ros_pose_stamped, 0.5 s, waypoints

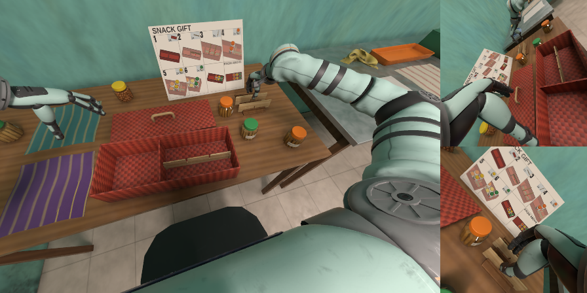R 560 -303 147, 1 0 -100, 100 2 1, 26, tips 12 20 104, 18 58 106, 4 59 105. L 450 222 252, 0 0 -100, -57 82 0, 81, tips 13 10 103, 18 -89 104, 3 -90 105. Base. Head -17 52. Camera 133 -22 543, 48 -18 -86, -29 -96 4
right_pose: {position: {x: 0.5604, y: -0.3032, z: 0.1467}, orientation: {x: 0.699, y: 0.715, z: 0.005, w: 0.004}}
right_gripper: {position: 0.0263}
right_thumb: {thumb_x: 0.0124, thumb_y: 0.0195, thumb_z: 0.1043}
right_index: {index_x: 0.0181, index_y: 0.0581, index_z: 0.1057}
right_middle: {middle_x: 0.0037, middle_y: 0.0587, middle_z: 0.1051}
left_pose: {position: {x: 0.4502, y: 0.2217, z: 0.2524}, orientation: {x: -0.301, y: 0.954, z: -0.001, w: 0.001}}
left_gripper: {position: 0.0806}
left_thumb: {thumb_x: 0.0128, thumb_y: 0.0104, thumb_z: 0.1033}
left_index: {index_x: 0.0178, index_y: -0.0891, index_z: 0.1042}
left_middle: {middle_x: 0.0034, middle_y: -0.0896, middle_z: 0.1052}
base: {forward: 0.0000, left: 0.0000, turn_left: 0.000}
head: {pan: -0.300, tilt: 0.902}

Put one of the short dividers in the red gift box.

right_pose: {position: {x: 0.6000, y: -0.3631, z: 0.1146}, orientation: {x: 0.702, y: 0.712, z: 0.000, w: 0.001}}
right_thumb: {thumb_x: 0.0123, thumb_y: 0.0196, thumb_z: 0.1043}
right_index: {index_x: 0.0182, index_y: 0.0581, index_z: 0.1057}
left_pose: {position: {x: 0.4503, y: 0.2215, z: 0.2524}, orientation: {x: -0.301, y: 0.954, z: 0.000, w: 0.001}}
left_thumb: {thumb_x: 0.0127, thumb_y: 0.0103, thumb_z: 0.1033}
left_index: {index_x: 0.0178, index_y: -0.0890, index_z: 0.1043}
left_middle: {middle_x: 0.0034, middle_y: -0.0895, middle_z: 0.1052}
base: {forward: 0.0000, left: -0.0001, turn_left: 0.000}
